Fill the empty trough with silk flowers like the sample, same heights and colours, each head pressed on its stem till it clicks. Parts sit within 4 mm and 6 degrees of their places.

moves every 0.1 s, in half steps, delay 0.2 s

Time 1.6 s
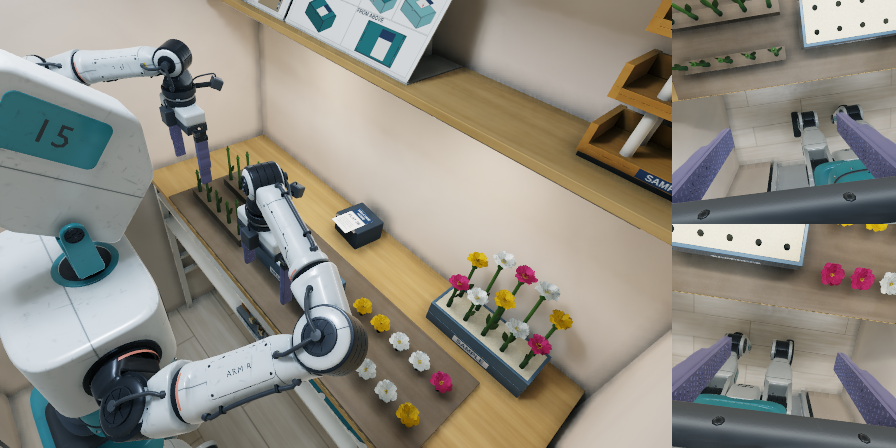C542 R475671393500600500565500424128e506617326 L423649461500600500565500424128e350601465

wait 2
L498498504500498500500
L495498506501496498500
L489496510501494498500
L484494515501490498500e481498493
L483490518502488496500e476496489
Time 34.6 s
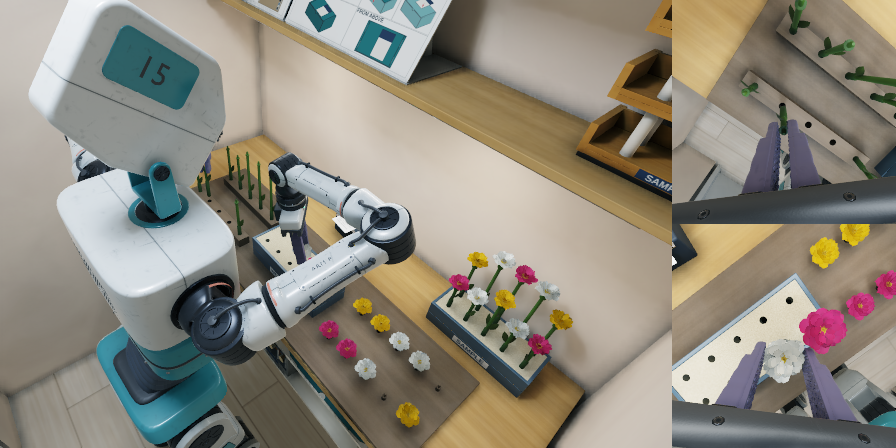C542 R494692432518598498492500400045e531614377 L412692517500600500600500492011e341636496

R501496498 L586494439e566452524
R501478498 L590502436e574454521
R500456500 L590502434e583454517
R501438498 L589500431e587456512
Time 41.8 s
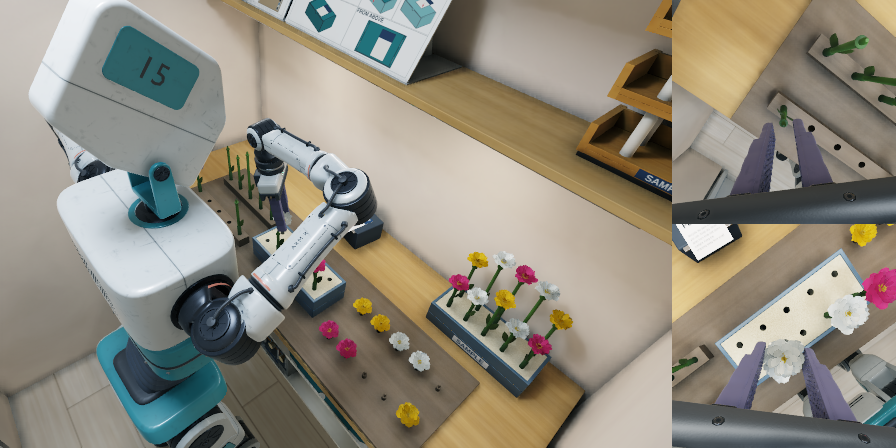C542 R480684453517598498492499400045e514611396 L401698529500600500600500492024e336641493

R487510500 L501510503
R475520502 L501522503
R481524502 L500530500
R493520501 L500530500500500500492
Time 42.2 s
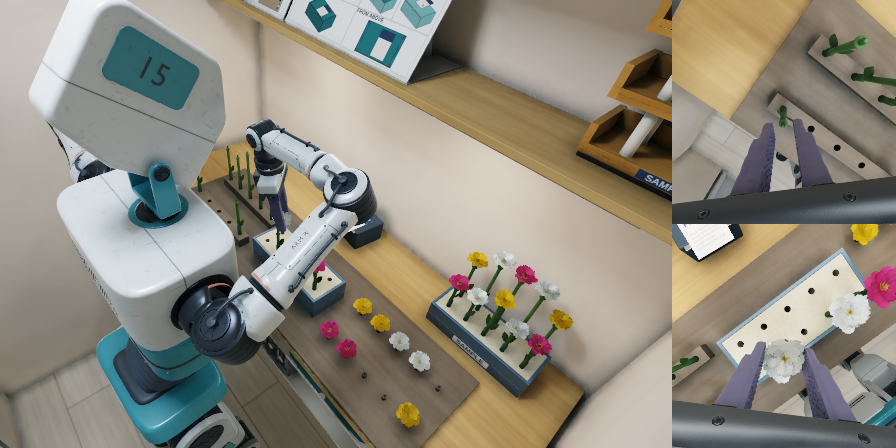C542 R478684453517599499492500400045e514611396 L401698529500600500600500492024e336641493

R500518500 L500518500
R502516501 L500508500
R500518500
R501518498
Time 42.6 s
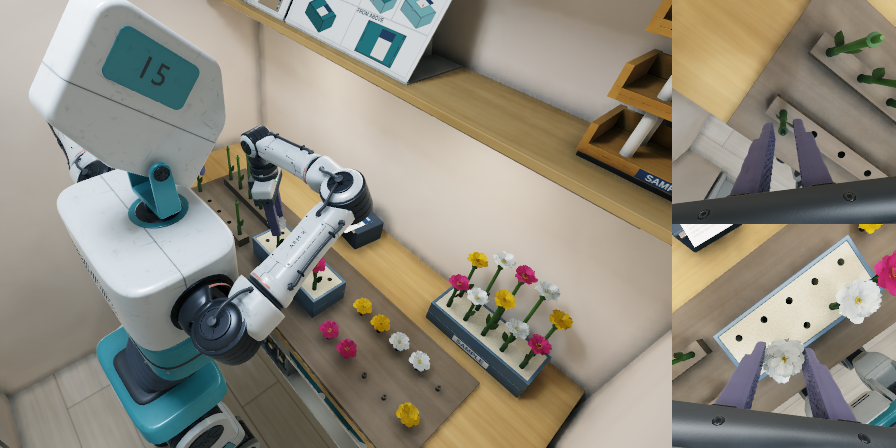C542 R476689454517599499492500400045e513613398 L401704530500600500600500492024e336642493

R501516498 L500500500500500500494
R500516500
R500516500 L500500500500500500496
hold
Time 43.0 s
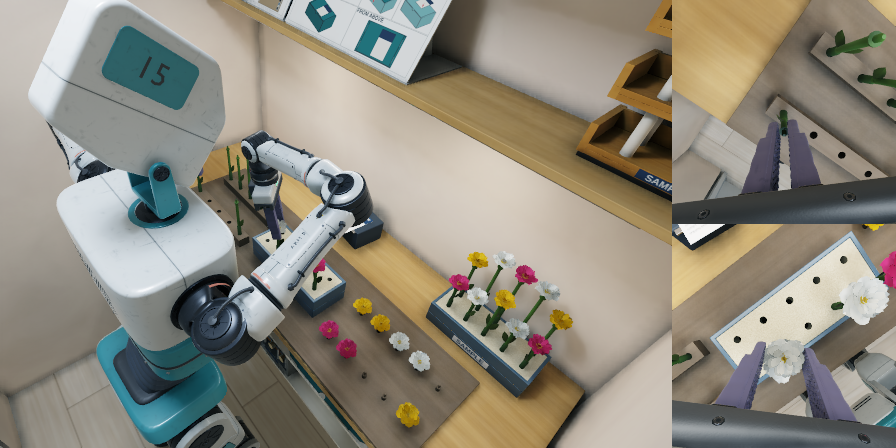C542 R476692454517598499492500400045e513614399 L401704529500600500600500492011e336642493

R501508498 L502500501500500500496
R501498498
R501484498
R500472500
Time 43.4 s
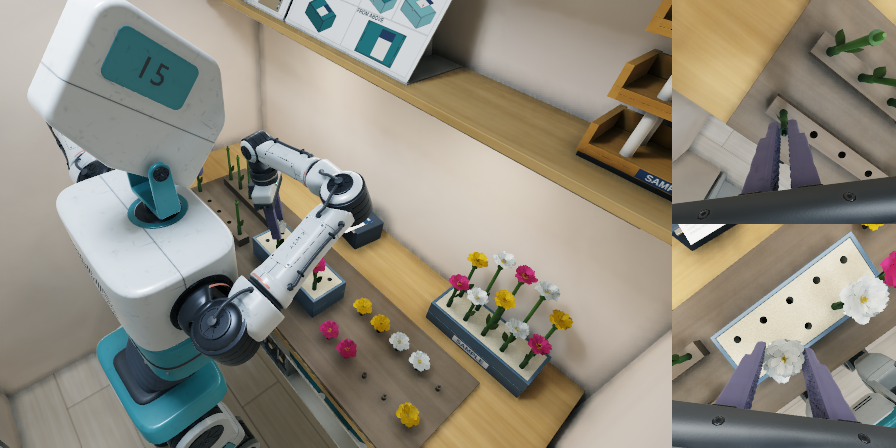C542 R476692454518598499492500400045e513615399 L401704529500600500600500492011e336642492

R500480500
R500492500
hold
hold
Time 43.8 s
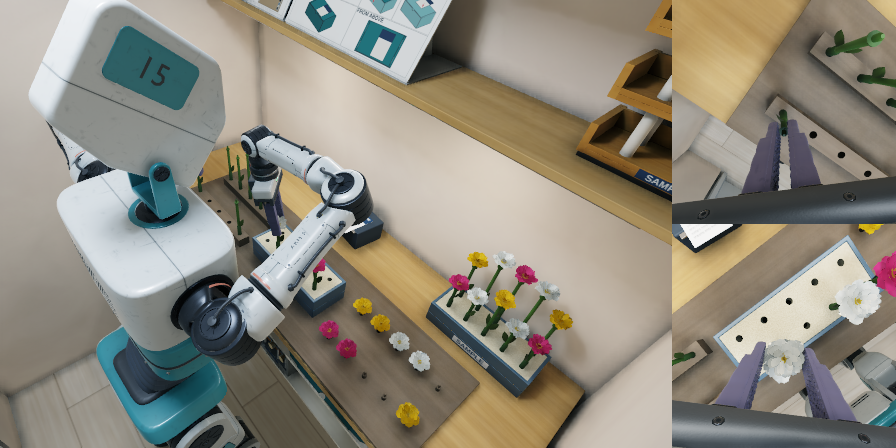C542 R476688454517599499492500400045e513613398 L401704529500600500600500492011e336642492

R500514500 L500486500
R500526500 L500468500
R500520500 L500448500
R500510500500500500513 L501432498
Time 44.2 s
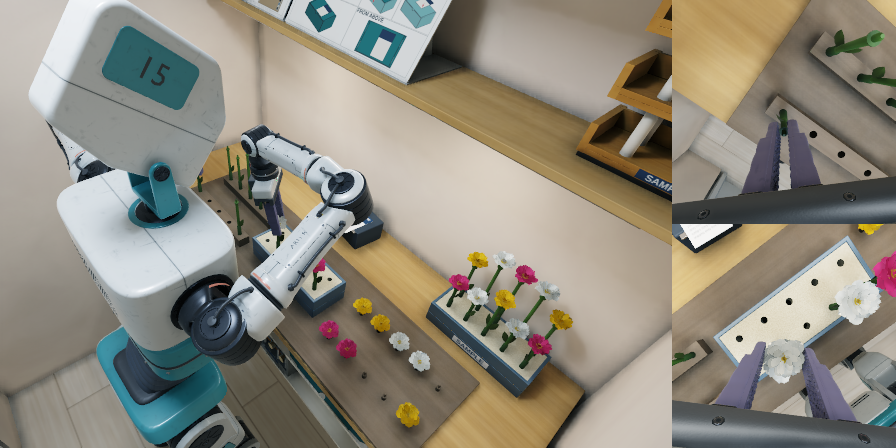C542 R476689454517599499492500400045e513614398 L401703529500600500600500492011e336642493

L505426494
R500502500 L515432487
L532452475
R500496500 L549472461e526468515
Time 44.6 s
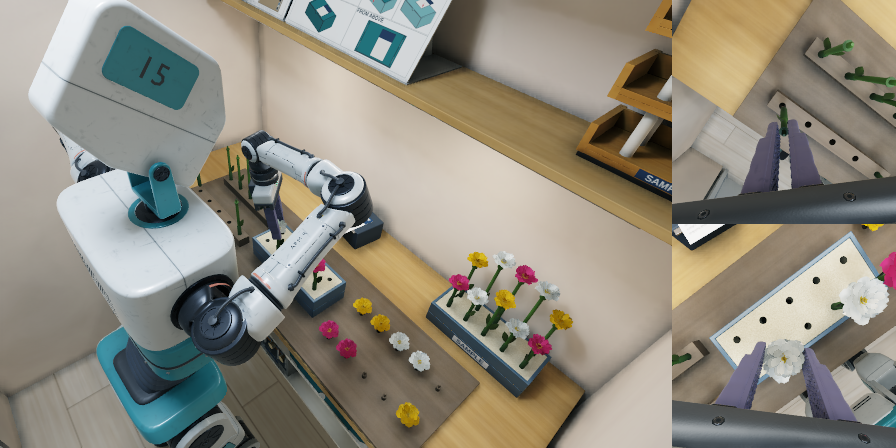C542 R476692454517598498492500400051e513615399 L401689529500600501600500492011e337639494

R500478500 L560488451e528466515
R500458500 L565496446498500499500e533466515
R500432500e491464487 L566502443
R501416498 L568500444
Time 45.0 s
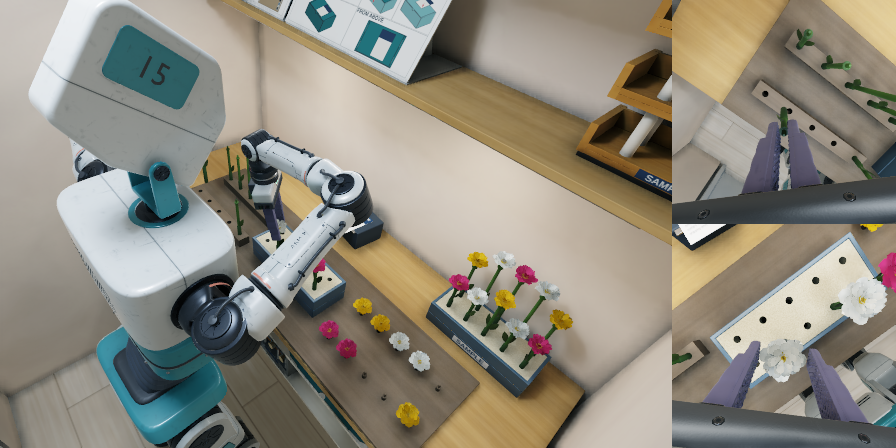C542 R476690454517598498492500400058e513614398 L411682521500600501600500492011e343633497

R508430488 L567500445
R519458474 L567502445
R536484451 L570500444
R549504428 L568500444
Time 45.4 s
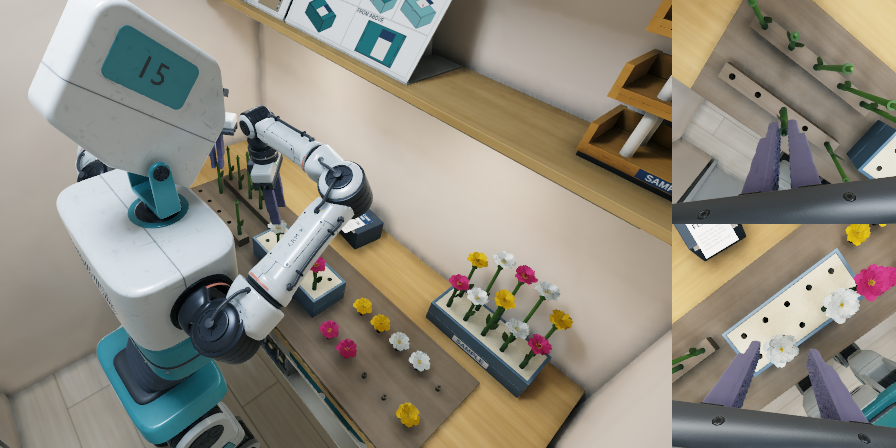C542 R477675452517598499492500400058e512607395 L426682509499600500600501492011e353625501

R557514416 L568500444e565466508
R558516414 L567500445e569462504
R558516413 L566498445e571466500
R558516413e546510407 L565500442e572472498
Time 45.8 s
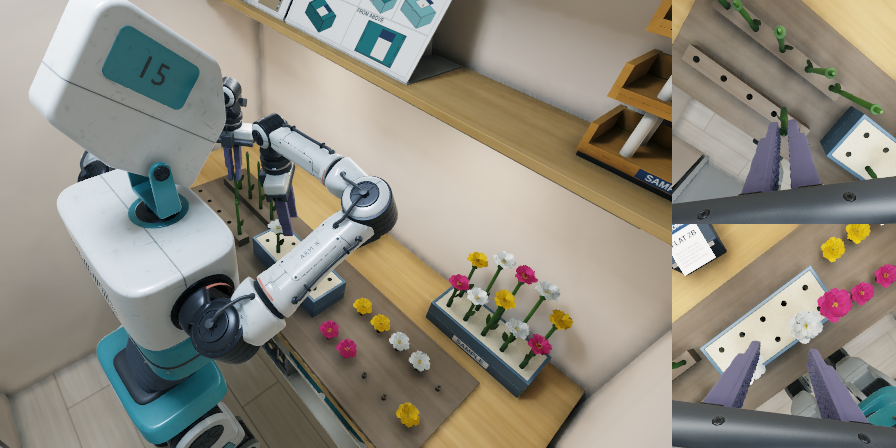C542 R486674438517599499492501400058e523606382 L441682496499600500600501492011e367618503

R558516413 L562500438e571476494
R558514413 L556500436e570478491
R558516414 L550506435e565482488
R554522422 L542512438e559486488
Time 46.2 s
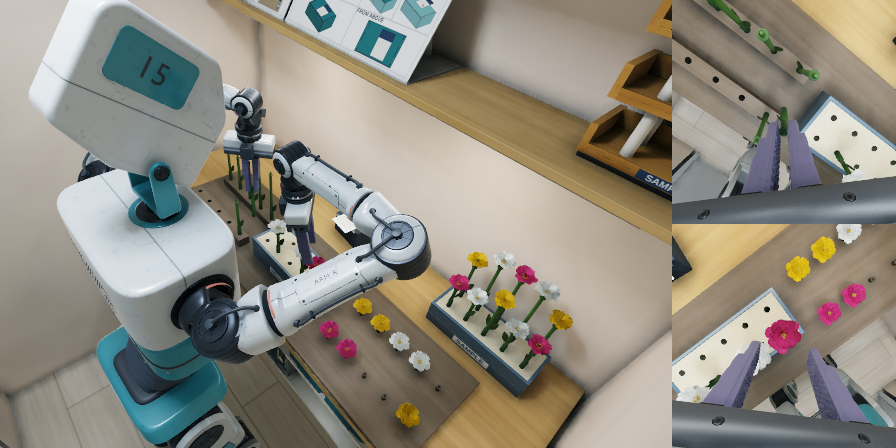C542 R499677419517599499492501400058e534609360 L456682483499600500600501492011e384611503

R540536443 L529514452
R523552464 L518512471
R515576476 L509506486
R513594482 L504502497
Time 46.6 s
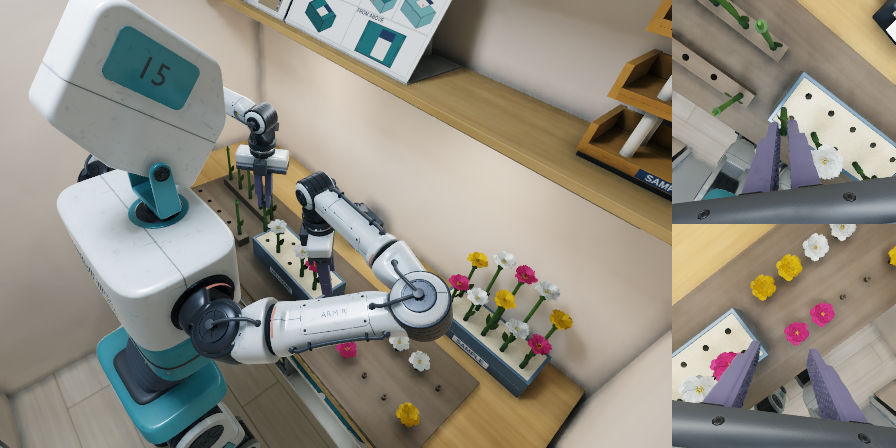C542 R511683402517599499492501400058e539616340 L465684470500600500600500492011e397607500

R513600482 L500500500
R510594483e508540488
R509574486
R506550492
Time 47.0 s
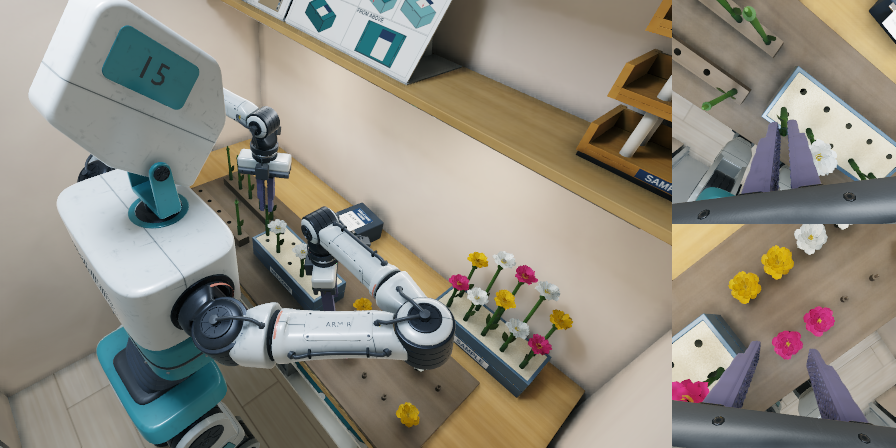C542 R514702398517599498492500400058e542627336 L466685468500600500600500492011e398607500

R503526495
hold
hold
hold
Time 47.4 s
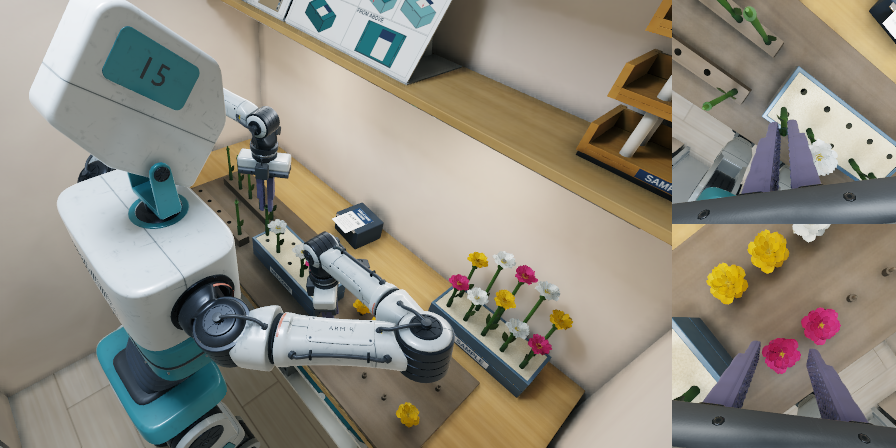C542 R515714395517599498492500400058e543632334 L466685468500600500600500492011e398608500

hold
R496518503 L501502487
R494536504 L504504478
R496546503 L504506482
R499544502500500500492 L502508492
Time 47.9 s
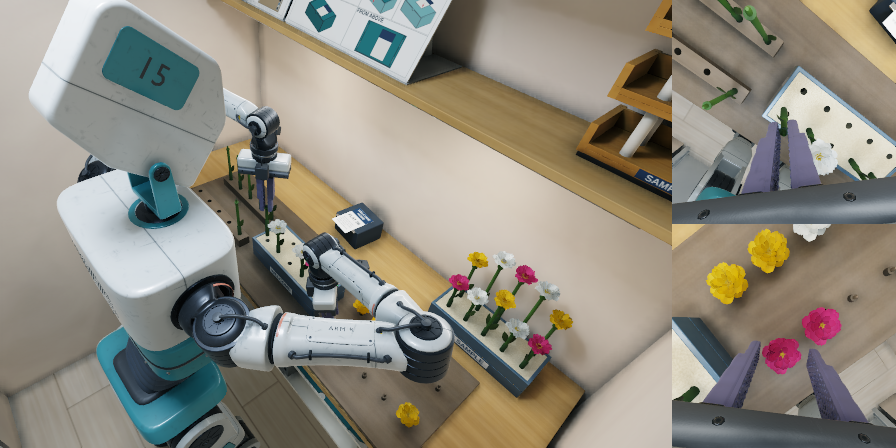C542 R515716396517598499492500400058e543633335 L466685467500600500600500492011e399607500

R500528500 L500514500
R500512500 L500520500
L499530497
R500500500500500500492 L499536497
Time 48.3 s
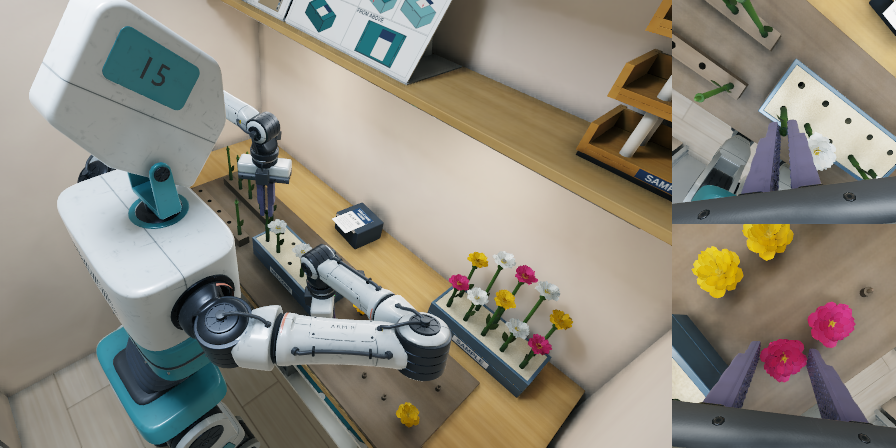C542 R514724396517598498492500400058e543637338 L467687465500600500600500492011e401608499

L501534498
R500500500500500500492 L500526500500500500513e506504501
L500514500
hold
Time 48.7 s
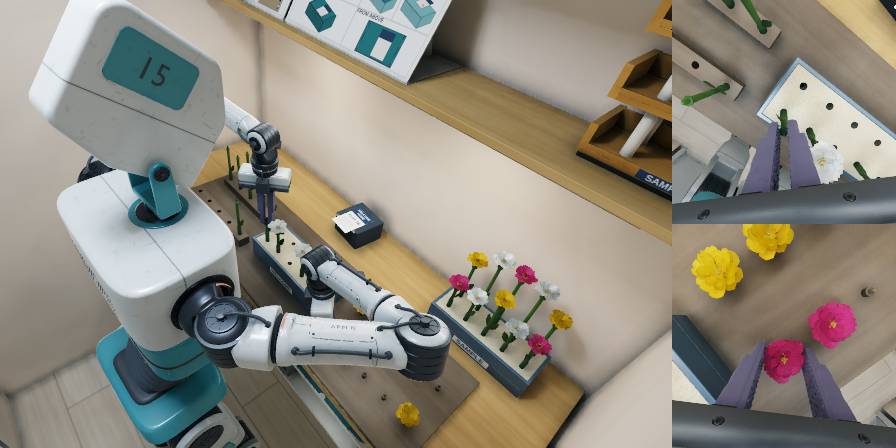C542 R514725396517598498492500400045e543638338 L466694464500600500600500492011e402611500

R500500500500500500492
hold
hold
R499500502500500500492
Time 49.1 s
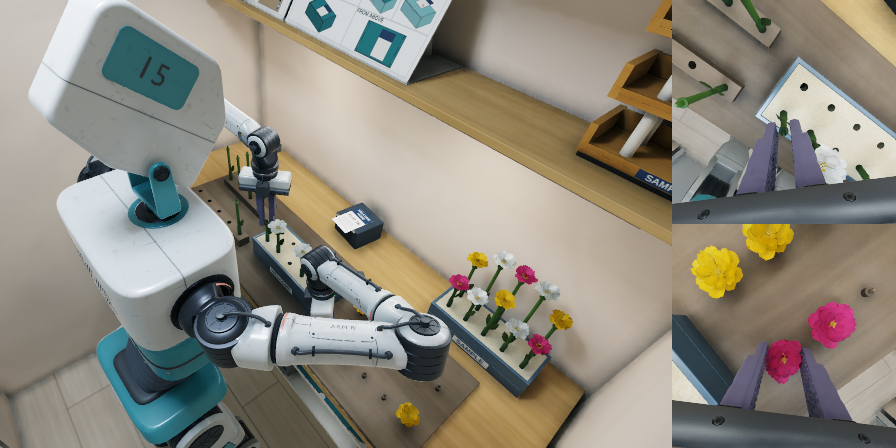C542 R514725396517598498492500400039e544638338 L466696464500600500600500492024e403611500

L500498500
R499496502502500501492 L500494500
R499480502 L500480500
R499460502 L499460502
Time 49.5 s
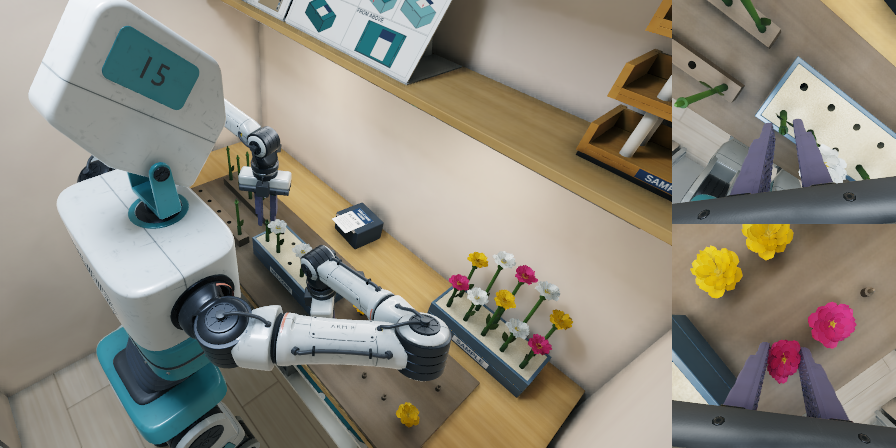C542 R514725396517598498492499400036e544638338 L466696464500600500600500492024e403611500

R498432504e494462493 L497434505
R496412503 L494414513
R495402506498500499500 L485412533
R493400510 L475424554e449486500
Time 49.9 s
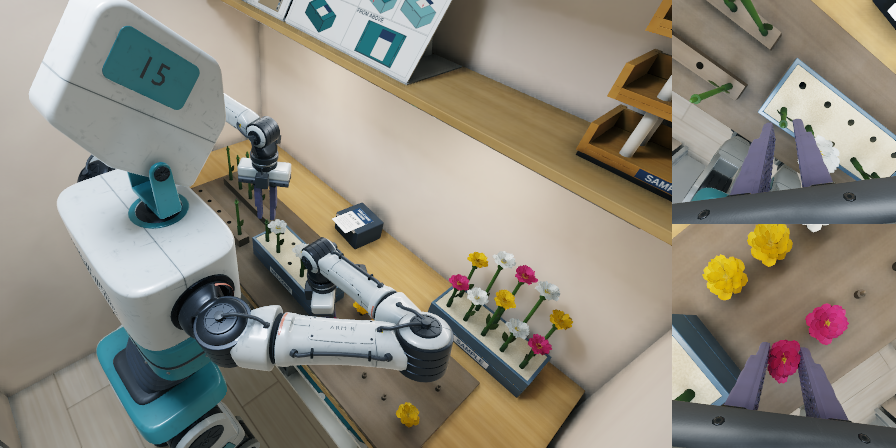C542 R514716396517599499492501400035e543633336 L466687465500600500600500492024e400607499

R491398514 L468444573e443496504
R490402517 L460462585e442510511
R483416527 L458478591e444518511
R474432541 L459488593
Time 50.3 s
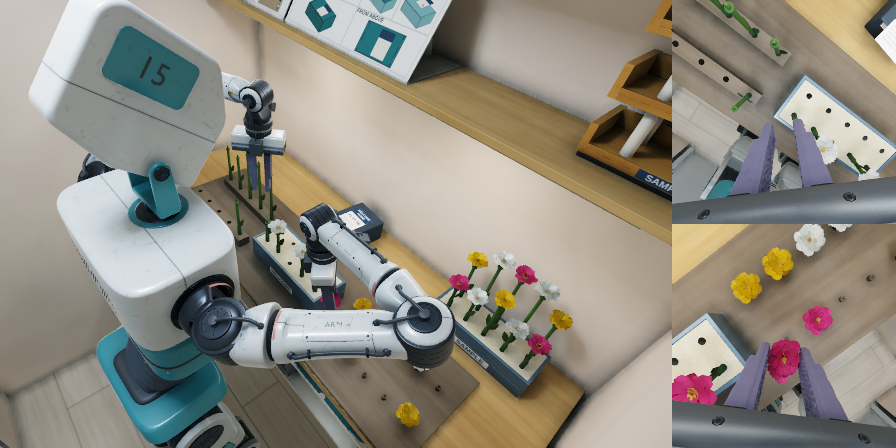C542 R513694398517598499492500400035e541622336 L461670476500600500600500492024e390605499

R461458559 L458496595
R451482576 L458500595
R445496585e472470602 L458502595
R444500587 L459502593
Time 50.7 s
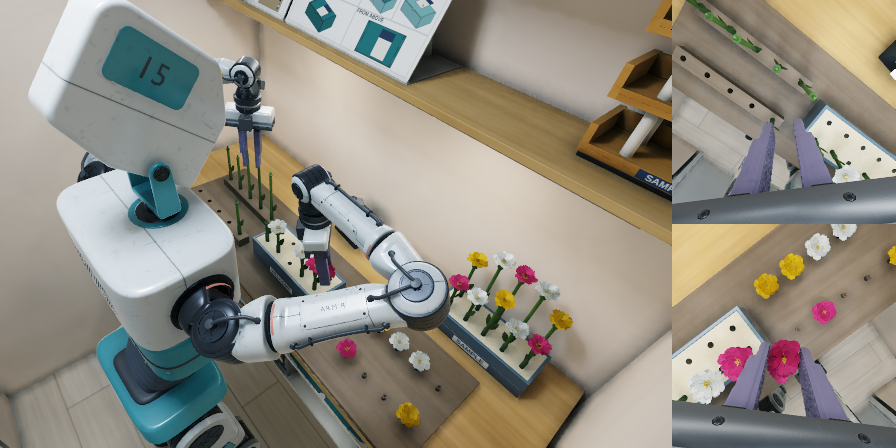C542 R507679407517598498492500400035e538613347 L452667496500600499600500492024e378610502

R444500587 L460500591e473514501
R444502587 L460504590e480510500
R444500587 L465518581
R444500587 L469538567
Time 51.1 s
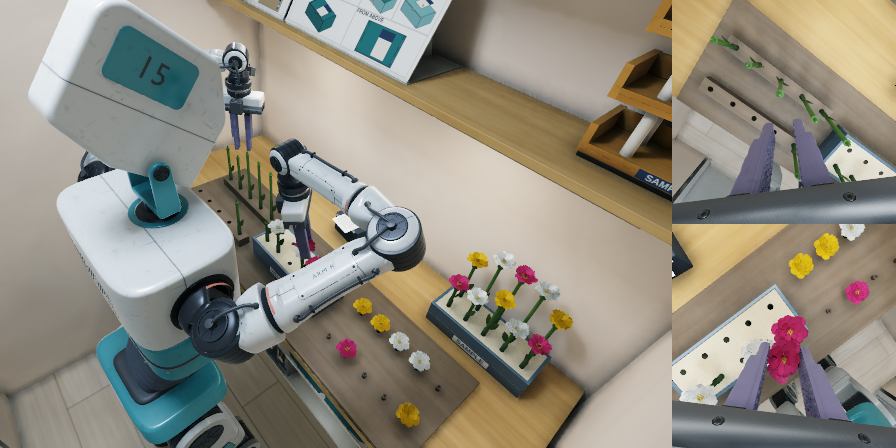C542 R494678426518598497492499400035e530608370 L443667517500600499600500492024e371615503

R444502587 L476558551
R445504585 L485568537
R446504583 L491560524
R450506578e435508560 L493546514
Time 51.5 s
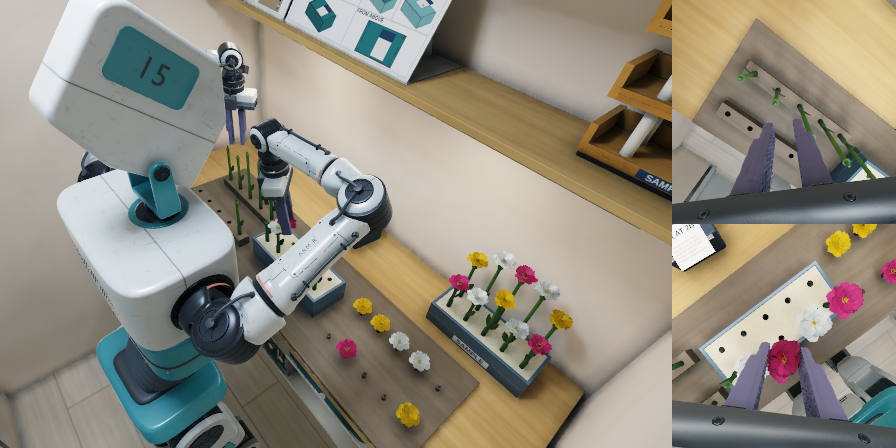C542 R482678446517598497492499400035e518608390 L436675532500600499600500491024e367620504

R463512560e449508543 L497524507
R478518538
R492512518
hold
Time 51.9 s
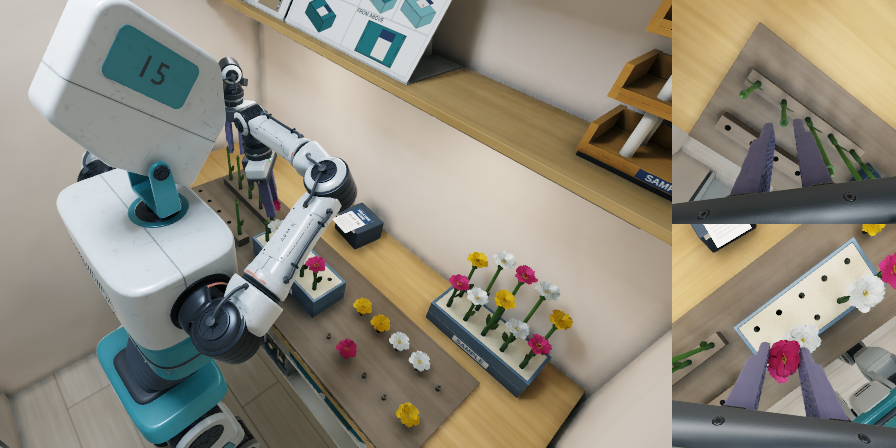C542 R471680462518598497492499400035e504610403 L434685536500600499600500492024e366623505

hold
hold
R490520502 L500518500
R479538501 L501534498
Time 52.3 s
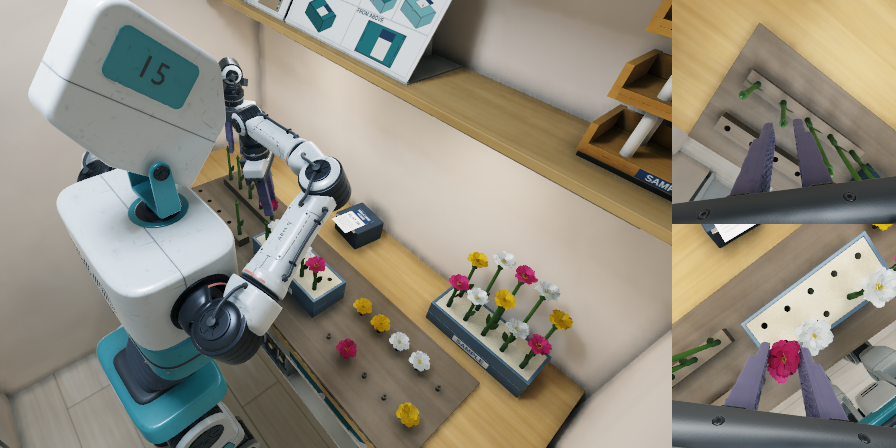C542 R470681464517598499492500400035e503612405 L434685536500600500600500492024e366623505

R484536501 L500538500
R495524502 L500532500500500500492
R500516500 L500520500
R500516500500500500492 L500508500
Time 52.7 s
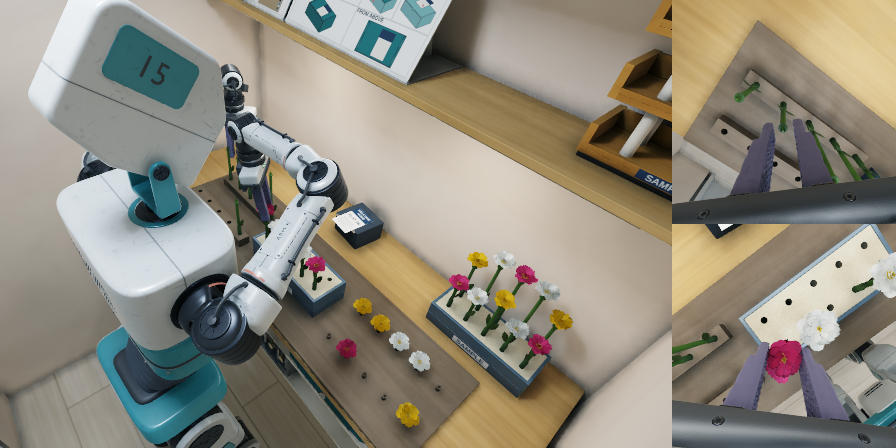C542 R467687464518598498492500400038e502614407 L434691536500600500600500492024e366625505

R501518498500500500492 L500502500
R501520498
R503516499500500500492 L500500500500500500494
R503516499
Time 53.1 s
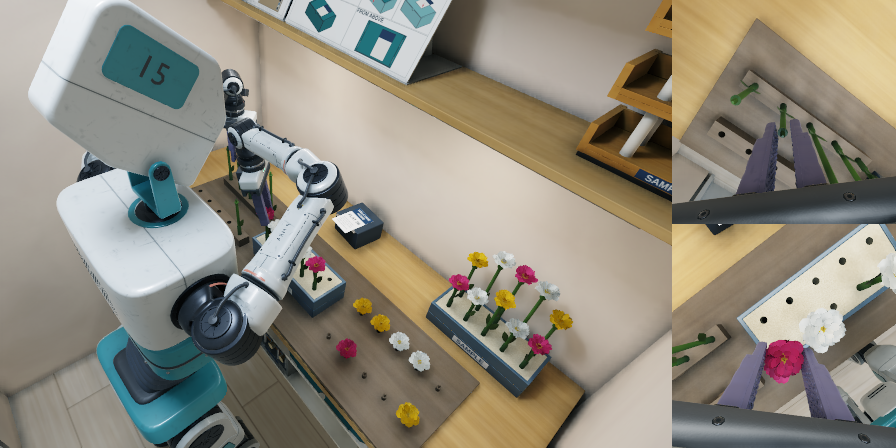C542 R467691464518598498492500400043e502616407 L434693536500600500600500492016e366626506

R503516499 L499500502500500500496
hold
R501508498 L502500501500500500496
R501498498
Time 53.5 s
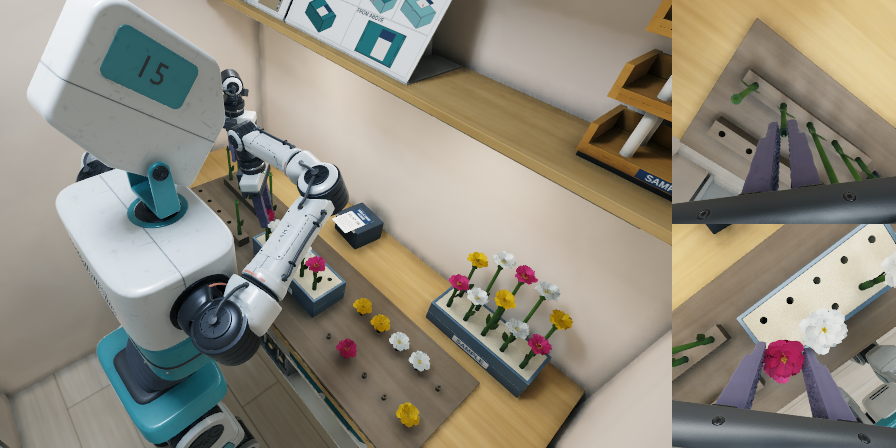C542 R467692464517598499492500400045e502617407 L434693536500600500600500492011e366626506

R503484499
R503472499
R501478498 L500500500
hold
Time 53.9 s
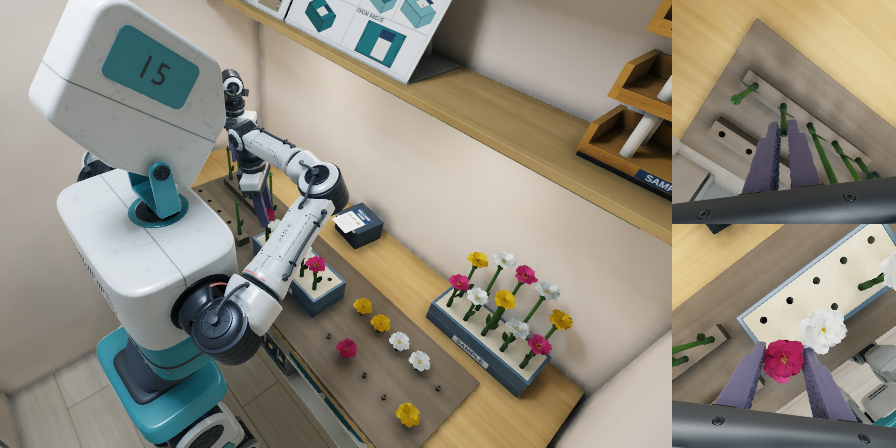C542 R467691464517598499492500400045e502616407 L434693536500600500600500492011e366626506

hold
hold
hold
R501514498e497500501 L500490500
R501526498 L500476500
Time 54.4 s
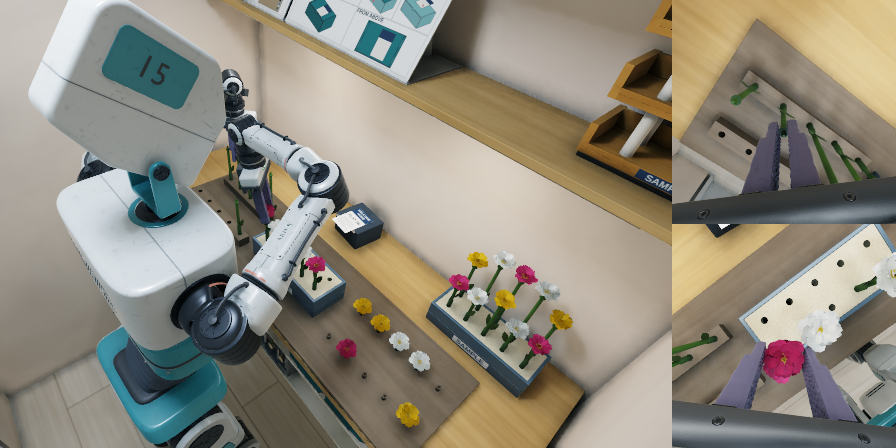C542 R467688464517598499492500400045e502615407 L434693536500600500600500492011e366626506

R501520498 L500460500e502484496
R501510498500500500513 L501448498e504476495
L499436497
L500432496
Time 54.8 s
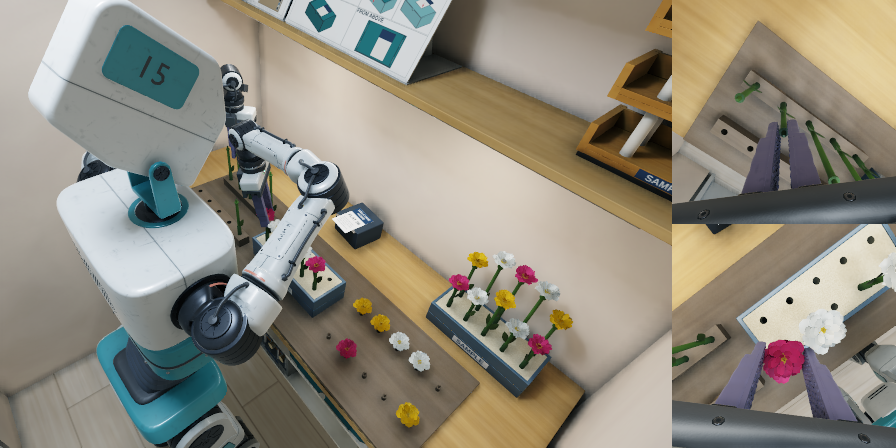C542 R467692464517599499492500400045e502616407 L434689536500600500600500492011e366624505

L498442486
R500498500 L497456474
R499480502 L493474457
R499456502499500502500 L496488443
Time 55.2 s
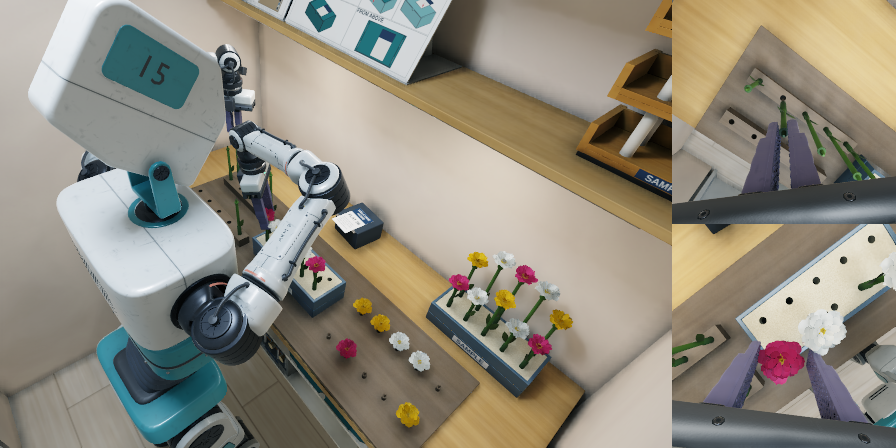C542 R467692464517599499492500400058e503616407 L434675535500600500600500491011e366620504

R501438498 L505496436
R504432491501500503500 L520500434
R522452473500502504500 L534500436e516484499
R539482450e550482455 L542500438e527478499
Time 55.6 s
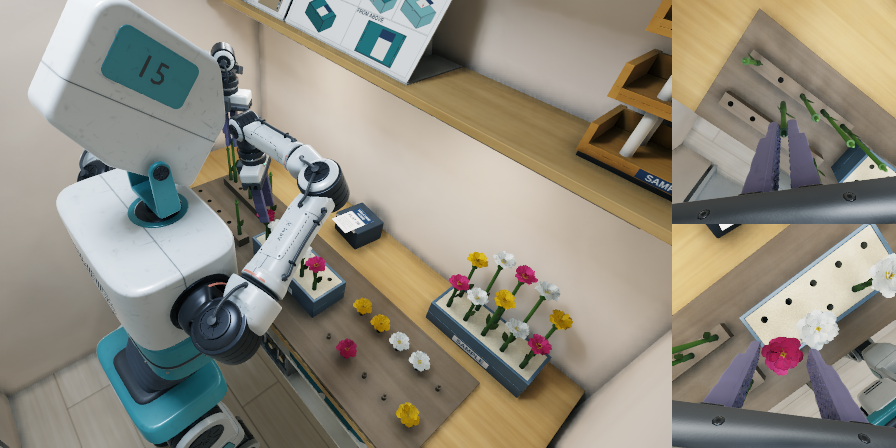C542 R467683464516599499492500400058e502613406 L434671523500600501600500492011e363619503

R554500431501500503500e568488439 L545500442e533480500
R562506419e578496428 L547500442e535482501
R564506415498500504500e575502420 L549500443e539480501
R565508413e568506415 L548500445e542480500
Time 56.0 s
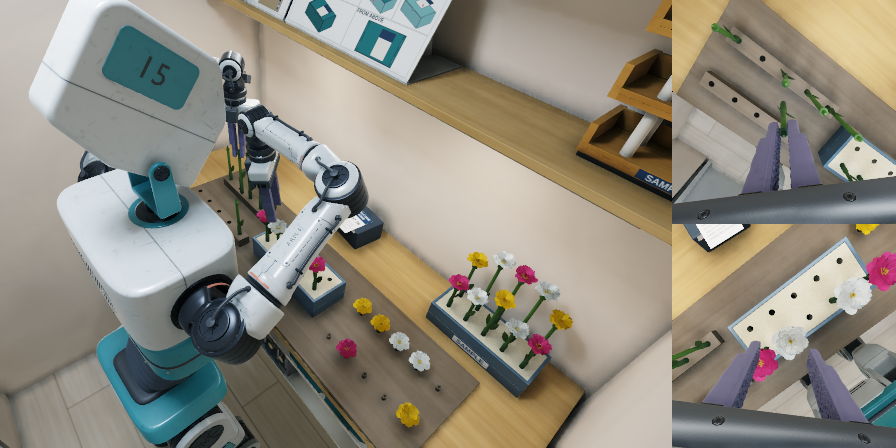C542 R475677454514599499491501400058e513609396 L442671510499600500600501492011e368615503

R565508413498500504500e564510411 L549500448e547482498
R565508413e557514405 L551500449e551482495
R565508413498500504500e548516401 L552500449e552482493
R565508413 L552500449e553482491
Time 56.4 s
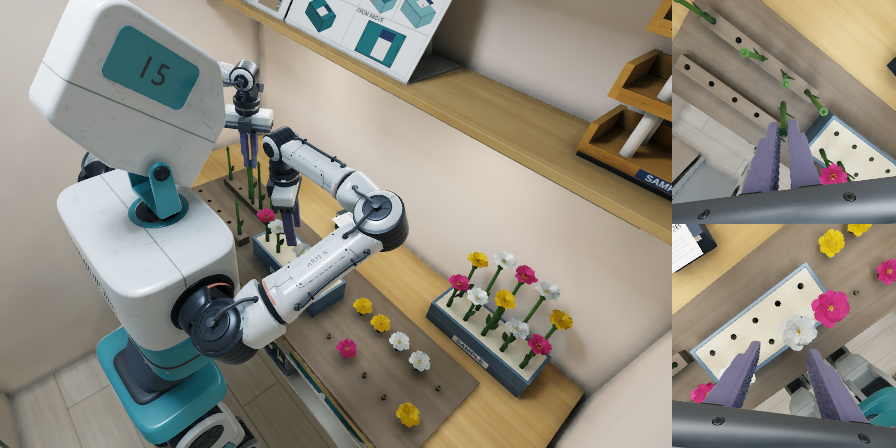C542 R489679435512599500492501400058e529610377 L453671497499600500600501492011e378611503

R565510413 L552500449e556482489
R567512414497500501500 L552500449e557484487
R566518416498500504500 L552500449e556486484
R563522417498500504500 L554500450e558488481
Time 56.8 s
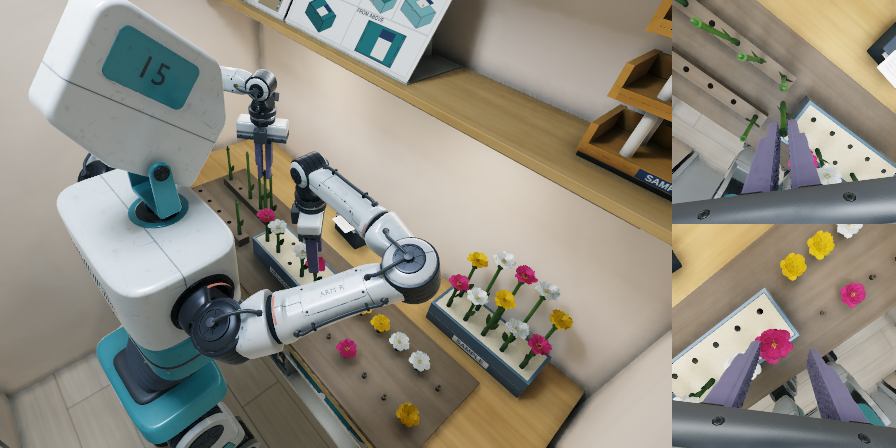C542 R503681416510600500492501400058e538614353 L464671486499600500600501492011e391607501

R561528416 L552500449e558490479
R562534419499500502500 L552500449e557492478
R561538421 L551500451e556494475
R560542420499500502500 L551500449e556494471
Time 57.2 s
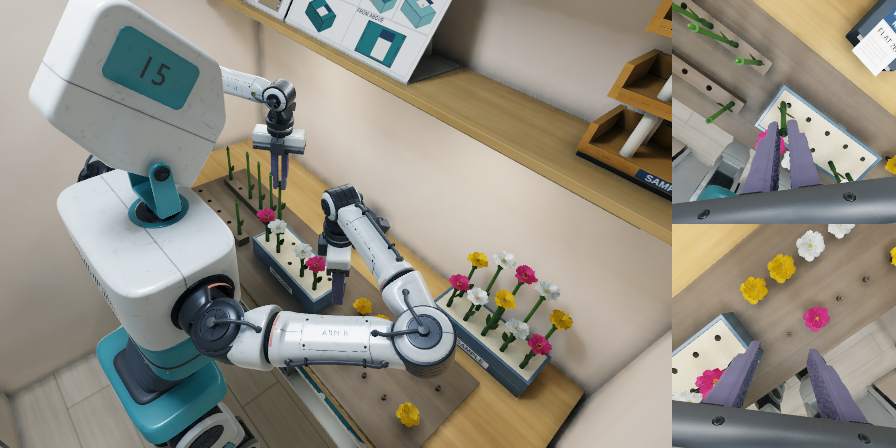C542 R518686397507600500492501400058e540623327 L476671474499600500600501492011e404604496

R559542421498502504500 L549500448e555494468
R559542421 L549500448e554496465
R559544421499500502500 L549500448e552498465
R559544421 L550500446e553500463
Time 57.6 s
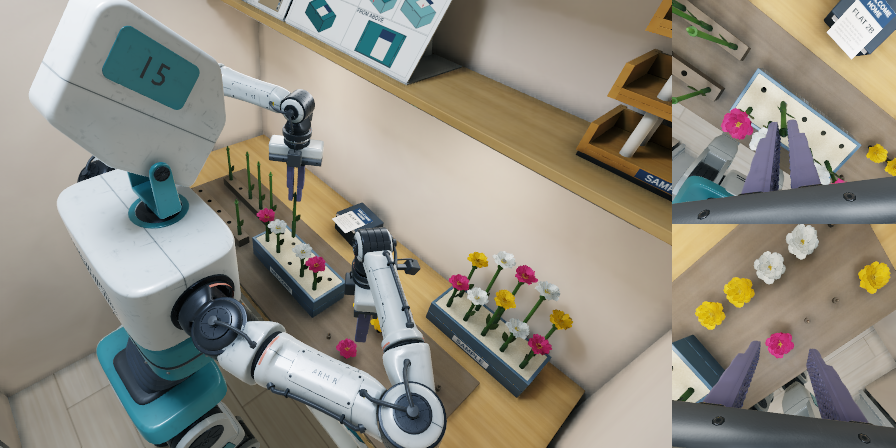C542 R531695379504600500492501400058e533635305 L487671463499600500600501492011e417602490

R561542422499500502500 L548500445e550500459
R561542422 L546500444
R558542423499500502500 L548502445
R554540426 L545506446
